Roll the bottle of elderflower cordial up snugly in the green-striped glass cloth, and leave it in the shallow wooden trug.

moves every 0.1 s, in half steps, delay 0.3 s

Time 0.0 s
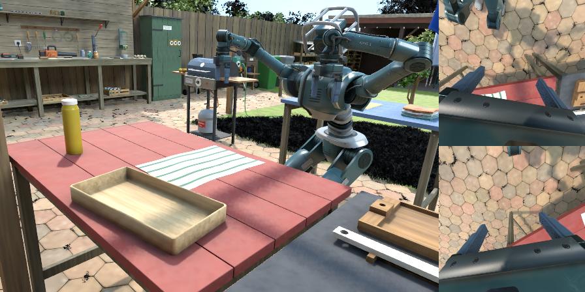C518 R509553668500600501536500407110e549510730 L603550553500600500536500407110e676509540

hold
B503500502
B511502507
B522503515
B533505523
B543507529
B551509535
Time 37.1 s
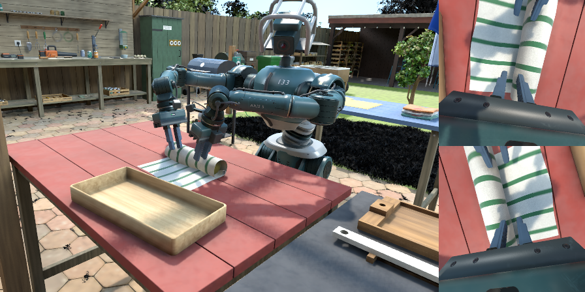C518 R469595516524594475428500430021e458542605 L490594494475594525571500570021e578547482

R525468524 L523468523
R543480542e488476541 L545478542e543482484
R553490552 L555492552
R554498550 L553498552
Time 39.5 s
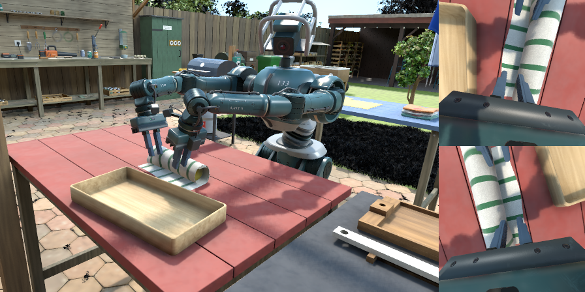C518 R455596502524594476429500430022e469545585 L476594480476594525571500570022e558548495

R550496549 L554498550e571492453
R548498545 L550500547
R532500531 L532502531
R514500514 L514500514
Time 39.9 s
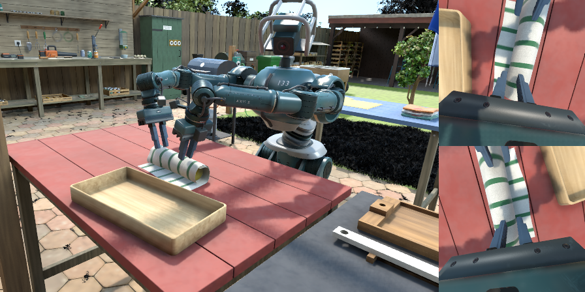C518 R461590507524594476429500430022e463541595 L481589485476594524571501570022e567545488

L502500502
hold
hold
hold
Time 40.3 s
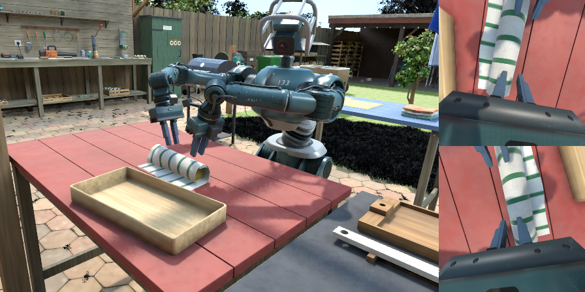C518 R467590514524594476428500430022e459539603 L488589492476594524571501570022e576544483

R500500502 L500500502
R501500506 L499500508 B502501501
R500500514 L500500514500502500500 B504501503
R500502518500502500500 L500500518 B506502505
R501502524500504500500 L499500520500502500500 B508502506
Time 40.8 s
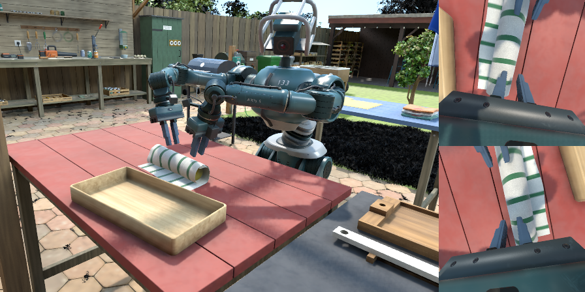C518 R468590514524594476429500430022e459539603 L488589492476594524571501570022e576544483

R502500529 L500500526500504500500 B510503507
R501500535500504500500 L500502532 B512503508
R501500538500504500500 L499502536502504500500 B513504509
R502500541500504500500 L499500538502504500500 B514504510
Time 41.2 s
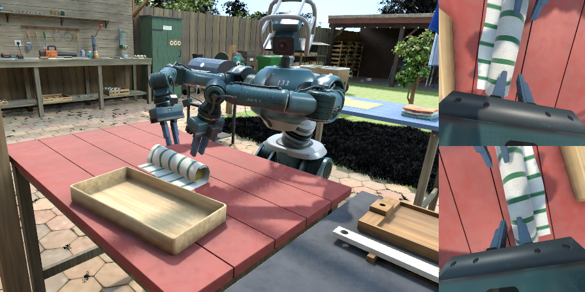C518 R468590515524594476428500430022e456539603 L488589493476594524571501570022e576544481

R504500543500504500500 L500500540500504500500 B514505511
R504500545500504500500 L500500542500504500500 B515505511
R502500547500504500500 L500500544500506500500 B516505511
R502502547500504500500 L498500544 B516504512
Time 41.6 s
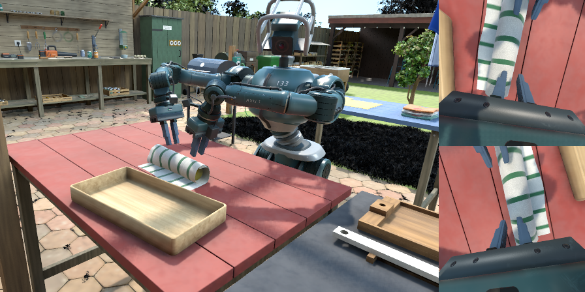C518 R468590515524594475428500430022e451538604 L488589493476594525572500570022e576545477

R502502547500504500500 L498500542500504500500e495492503 B516504512
R504500545500504500500 L500498542500504500500 B515504511
R502500543502504500500 L500500540500506500500 B514505510
R502500541502504500500e497494538 L499502536 B513504510
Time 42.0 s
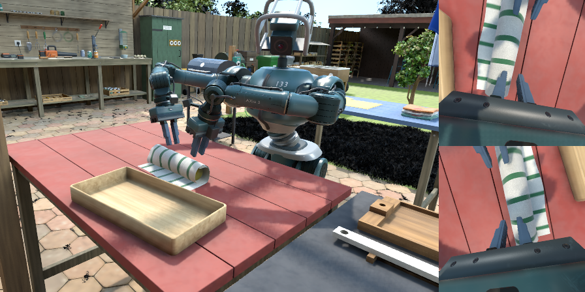C518 R468590515524594475428500430022e445538603 L488589493476594524571500570022e576544471

R503500535500504500500e497496536 L500500532502504500500 B512504509
R502500531e498498532 L500500530 B511503508
R500502526500502498500 L500500526500502500500 B509503506
R501500522 L499500520500502500500 B507502505
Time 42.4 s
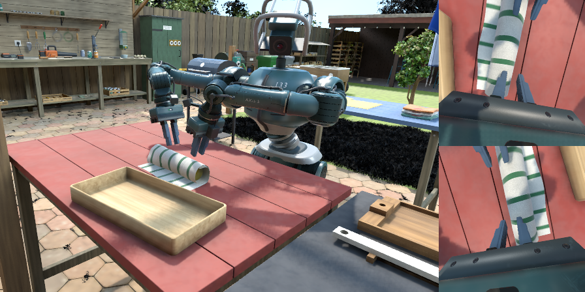C518 R468590515523594476429500430022e440538602 L488589493476594524571501570022e575543466

R502500516500502500500 L500500514 B505501504
R501498510 L501500508 B504501503
hold
hold
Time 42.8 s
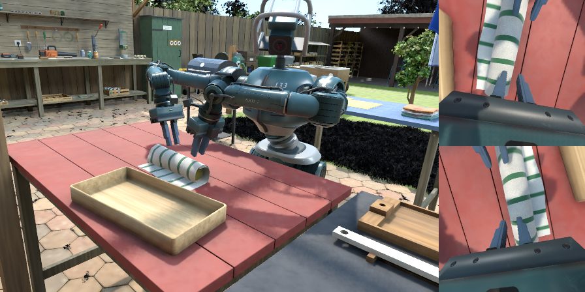C518 R468590515524594475429500430022e438538602 L488589493476594524571500570022e575543463

L500500500
hold
hold
R500508500 L500508500
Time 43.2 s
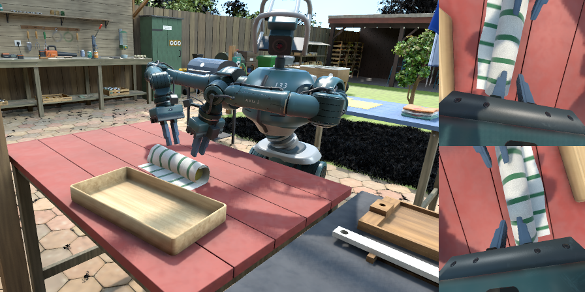C518 R468590515524594475429500430022e437538602 L489589492476594525571500570022e575543462

R502516500 L498516500
R498520498 L497520495
R493514491 L491514491
R477508475 L475508476
R461504460 L459506460
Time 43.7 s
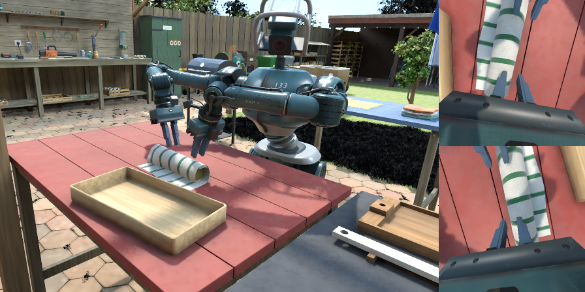C518 R468592515524594475429500430022e437539602 L489590493476594525571500570022e575544462

R452504453 L450508451498500498500
R450504451500500502500 L450506451498502500500
R448502450495500507500 L448504450493500505500
R448498450488500513500 L449500448486500512500
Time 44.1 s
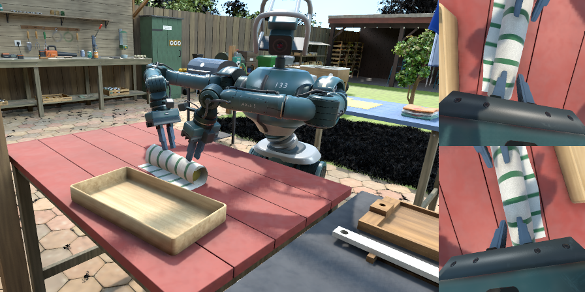C518 R463593510524594475429499430022e437540598 L484592488475594524571501570021e571545464

R448504450483500518500 L449506448481500518500e482496512
R450510453481500520500e502500486 L450512451479500519500
R453518457483500518500 L454520455481500518500
R461522462488500513500 L461526462488500513500
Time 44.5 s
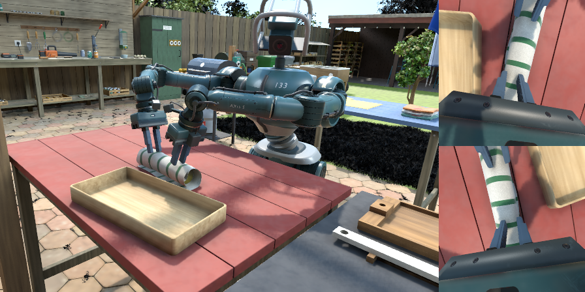C518 R453593500520594471429493430022e438540591 L473591478472594520571506570022e563546468

R475518476 L475522476493500505500
R489504490497500504509 L489506490498500502509
R498472498 L498474498
R504446503500500500525 L502448502498500502523
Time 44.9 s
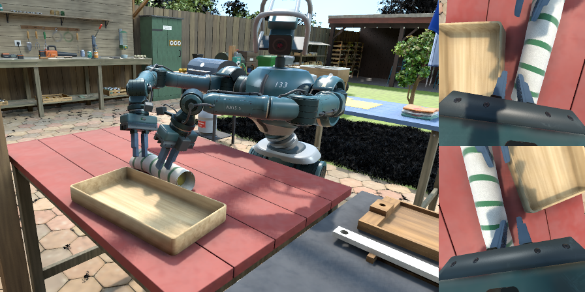C518 R444595491509591461431477432021e439541588 L464593468460591510569523568021e560546470

R518448515498500502500 L514448516495500503500
R534466529493500505527 L530466534495500505528
R549486543493500509500 L546486549493500507500
R556494550490500511520 L553496556493502509520e563484468
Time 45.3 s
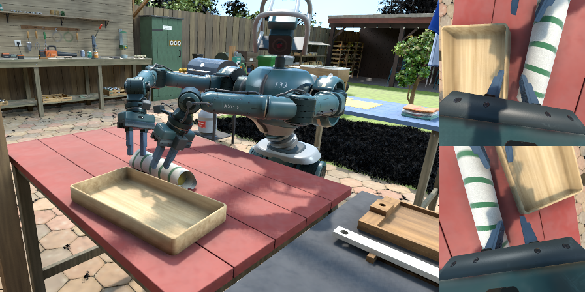C518 R443590489508591460431476432039e439540587 L463589467460591508569525568038e559544471

R547498541493500507500e498490544 L544500546493502507500
R529500526495500503500 L526500530495500505500
R513502510 L510500514
hold
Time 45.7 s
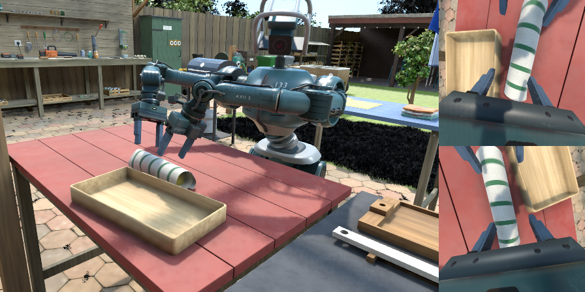C518 R452586498503589455433468433074e438537597 L471585476455589504568532566074e570541465

hold
hold
hold
hold
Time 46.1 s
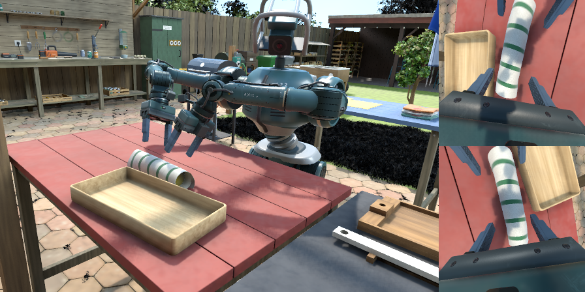C518 R456586501501588453433466434076e438536600 L475585480453588501567535566076e574539463

L498500500
hold
hold
hold
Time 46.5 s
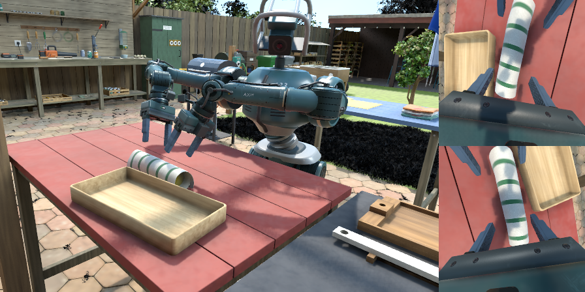C518 R456586501501588453433466434076e438536600 L475585480453588502567535566076e573539463

R495508495 L497508495
R489520490 L491520491
R484542484 L484542484
R478558481 L479558479
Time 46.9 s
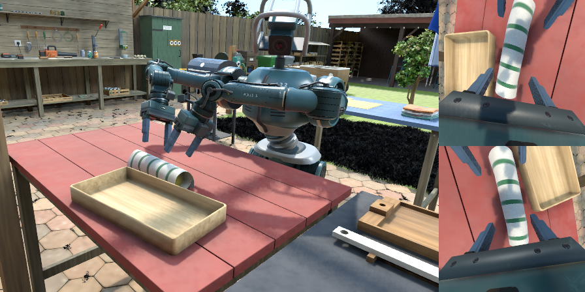C518 R456586501501588453433466434076e438536600 L474585480453588502567535566076e573539463

R478566481 L479566479
R482560483500502500481 L482560485500500500481
R489540488 L489540490
R495520495 L497520495
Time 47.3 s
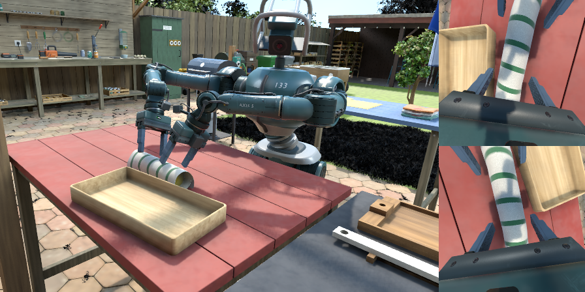C518 R452595498501588453433466434076e437540598 L471594476453588502567534566076e571544464

hold
hold
hold
R498504500500500500490 L500504498500500498490
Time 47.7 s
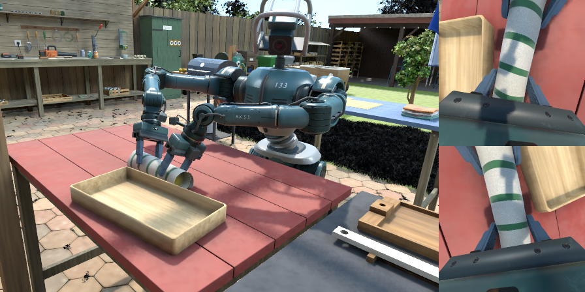C518 R450602496501588453433466434061e437544595 L469601475453588502567534566061e569549465

R498504500500500500490 L500504498500500498490
R498504500502500500490 L500504498500500500490
hold
hold
hold
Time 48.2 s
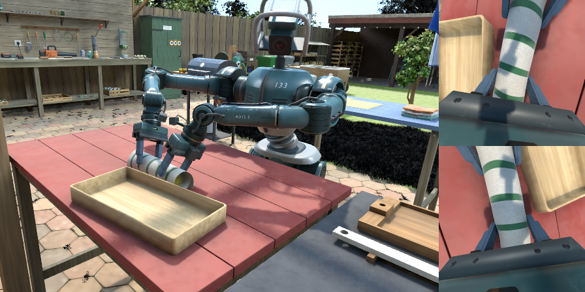C518 R450602496501588453433466434061e437544595 L469601475453588502567534566061e569549465

R500492500 L500492498
R500474500 L500474498e496480501
R500438500 L498440498e502460502
R500408502e505458507 L500410500
R502402502 L502404500
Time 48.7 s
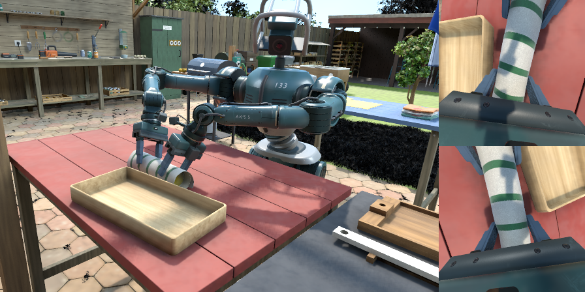C518 R450602496501589454433466434061e437543595 L469601475453588502567534566061e569549465

R502418502 L502418500
R502450502 L502452500
R500480502 L500480498
R500494500 L500494498
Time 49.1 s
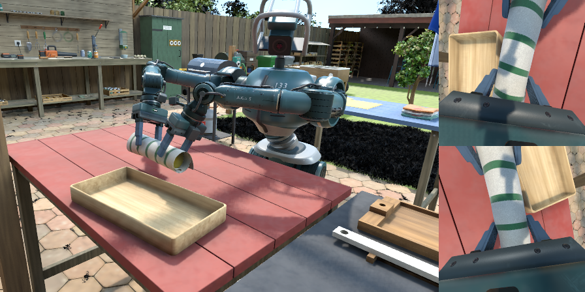C518 R450585495501589453433466434061e438537596 L469584475453588502567534566061e569541465

hold
L500498500498500500500
hold
hold
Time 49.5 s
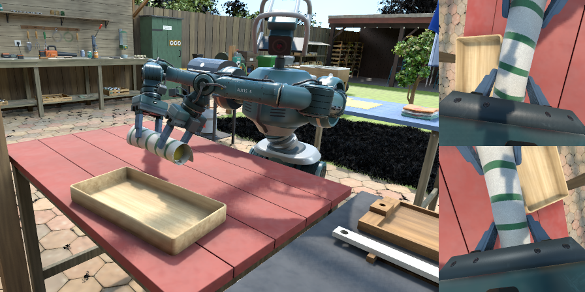C518 R450581495501589454433466434061e438535596 L469579475453588502567534566061e569538466

hold
R499498492498498500500 L501498492
R497498479498496502500 L499498480498498502500
R494498453497494504500 L496498453495496503500
R492496428495494505500 L495498431495494505500
